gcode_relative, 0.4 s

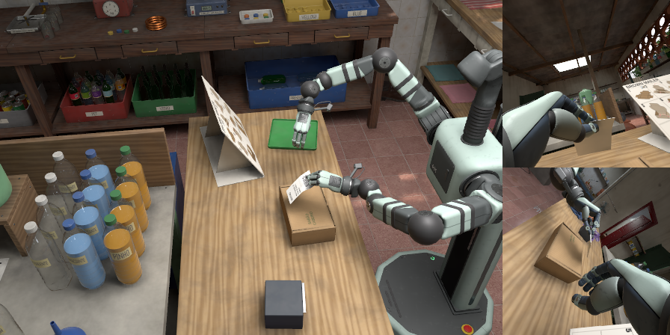R 567 -227 992, 12 9 -99, 37 92 14, 15, tips 13 26 104, 18 53 105, 3 54 105, -11 53 102. L 580 -21 1007, 66 -58 -47, -68 -20 -71, 0, tips 13 -32 104, 15 -41 105, 5 -37 56, -8 -35 50. Base. Camera 831 1120 2069, -4 -75 -65, -99 9 -5

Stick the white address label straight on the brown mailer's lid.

T1 G91 G1 X22.1 Y45.8 Z-16.1 A-4.9 B2.0 C-0.1 S15.1
T2 G91 G1 X1.6 Y-0.1 Z-11.1 A-5.4 B5.1 C-0.3 S0.0
